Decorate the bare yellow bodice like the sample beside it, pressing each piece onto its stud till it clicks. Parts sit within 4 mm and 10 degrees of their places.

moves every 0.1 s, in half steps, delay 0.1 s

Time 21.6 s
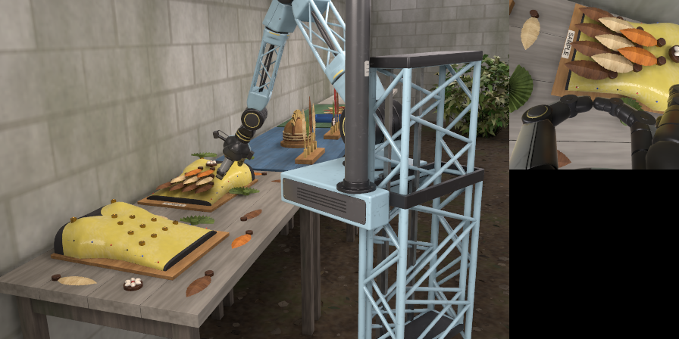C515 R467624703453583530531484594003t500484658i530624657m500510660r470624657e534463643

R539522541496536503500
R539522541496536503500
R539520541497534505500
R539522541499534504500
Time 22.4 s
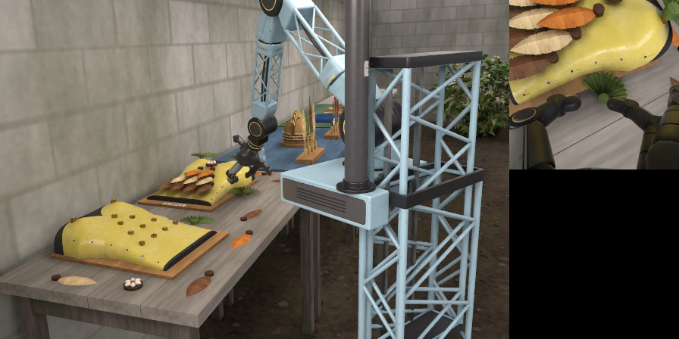C515 R484634721469583546575492565041t500467658i530624657m500531660r470624657e523470645

R520512523498520502500e478514499
R509504509500508500500e488506498
Re493500495
R500500498
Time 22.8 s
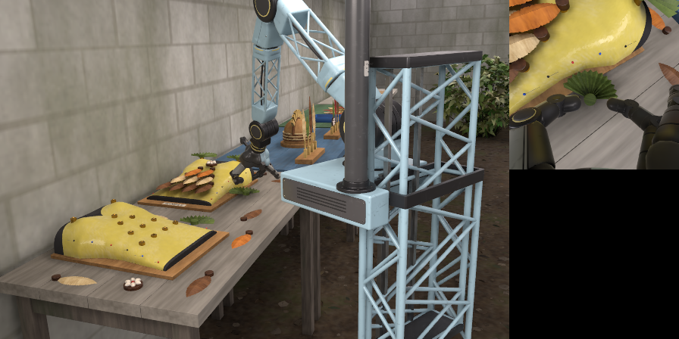C515 R489636726474583549584494553041t500467658i530624657m500531660r470624657e519472646

hold
hold
hold
R500500502
hold
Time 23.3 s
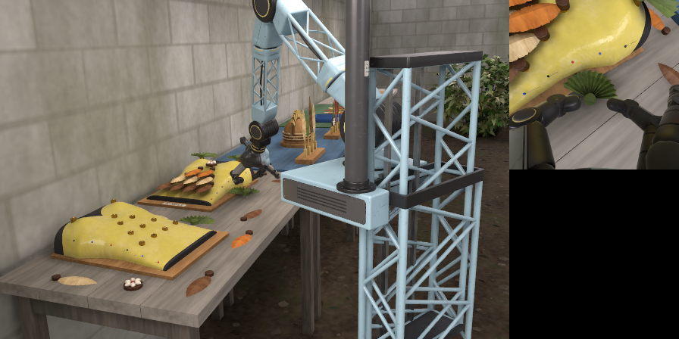C515 R489636726474583550584494553041t500467658i530624657m500531660r470624657e519473645

hold
hold
R494534503500496498500
R491566507501490496500
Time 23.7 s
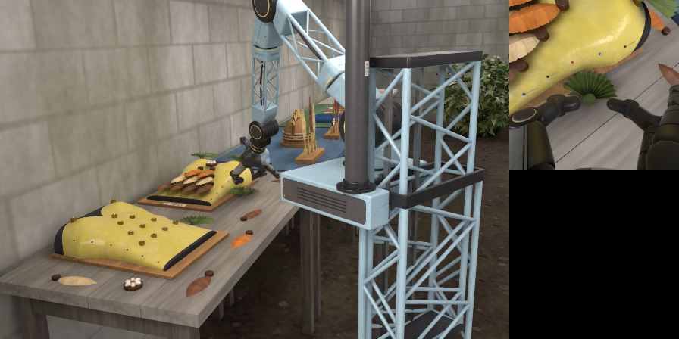C515 R489637726474583550584494554041t500467658i530624657m500531660r470624657e519473645

R491566507
R496540503
R502516498
hold
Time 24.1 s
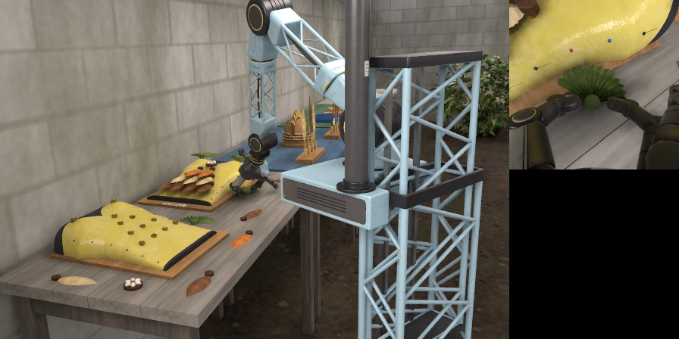C515 R488649727474583549582492557041t500467658i530624657m500531660r470624657e514482652

hold
hold
Rt500505500m500497500
Rt500507500m500495500
Rm500495500
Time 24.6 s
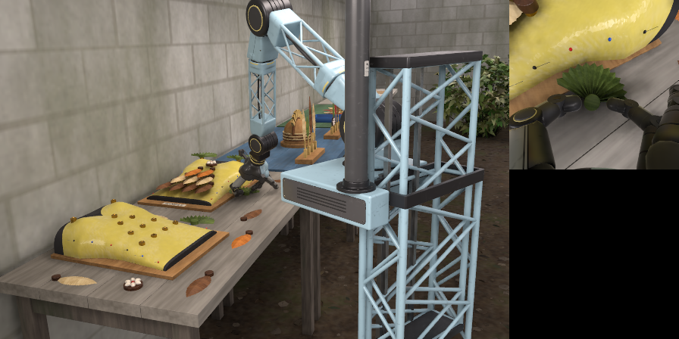C515 R488649727474583549582492557038t500469658i530624657m500530660r470624657e513483652

Rm500495500
Rt500502500m500495500
Rt500502500m500495500
Rt500503500m500495500
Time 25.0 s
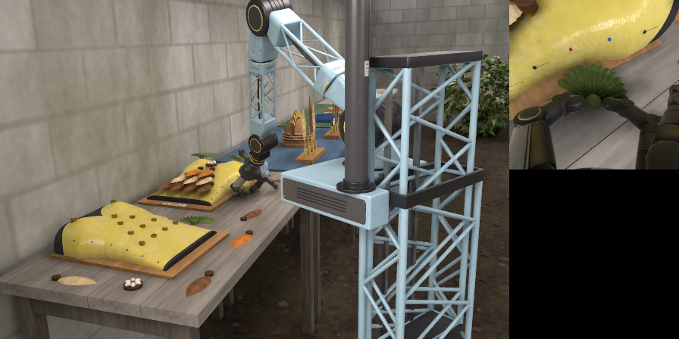C515 R488649727474583549582492557027t500474658i530624657m500523660r470624657e513483652

Rt500503500m500495500
Rt500504500m500499500
Rt500504497i500498502m500492496r500498502
Rt500509494i500493506m500484491r500493506
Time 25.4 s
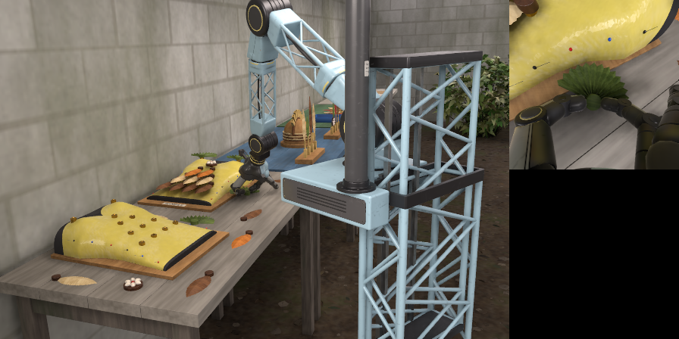C515 R488649727474583549582492557022t500476659i530624657m500521660r470624657e513482652

Rt500513492m500477487
R500496500i500492506m500478488r500492506
R500484500t500513493i500492506m500479489r500492506
R500466500t500510495i500492506m500484492r500492506
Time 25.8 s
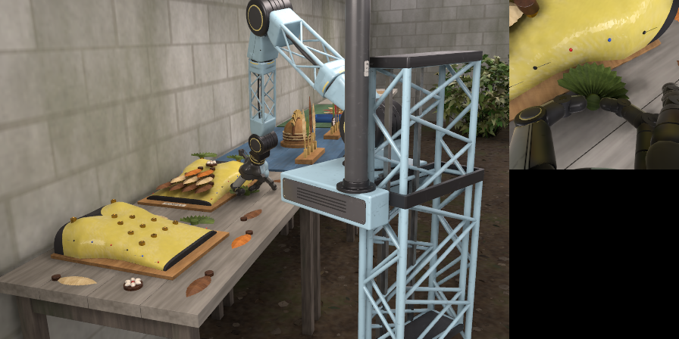C515 R488648727474583549582492557020t500476658i530616664m500519660r470616664e513482652

R500446498t500507496i500492505m500489495r500492505
R484432488500496500500i500492505r500492505
R457426470498492498500i500492505r500492505
R453442469498492498500i500492505r500492505
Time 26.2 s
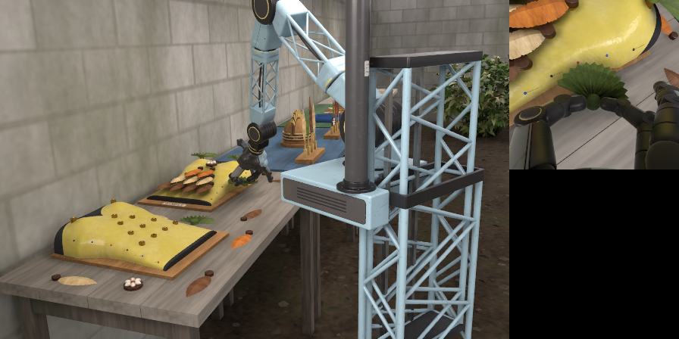C515 R485636726473583549581492558020t500476658i530606670m500519660r470606670e518474647

R473474482i500492504m500488494r500492504
R493496497500498500500t500509495i500495502m500485492r500495502
Rt500506497i500496502m500489495r500496501
Ri500496501r500496501
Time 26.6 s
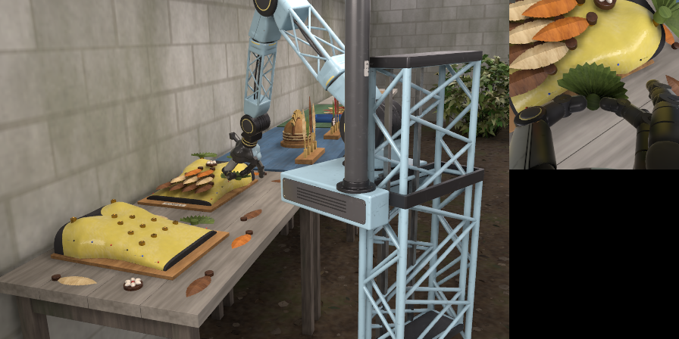C515 R480631722472584547579492561020t500476658i530598675m500519660r470597675e519469641

R482490487500496500500
R448472466500490498500m500489494
R423462447499486496500
R412468439499486496500
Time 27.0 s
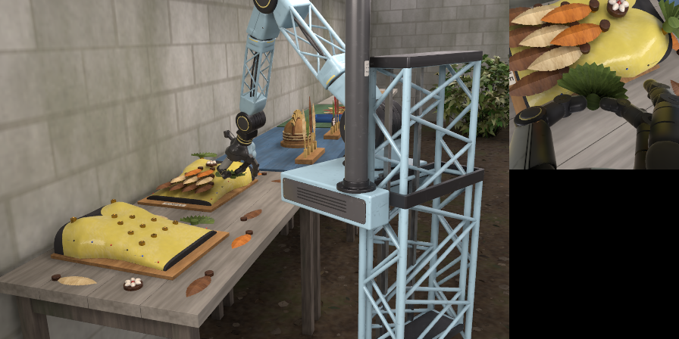C515 R473627717470584546576491565020t500476658i530594676m500519660r470594676e519467638

R410480439497484496500
R408486439497484496500
R410486439499484496500
R409488437499482496500
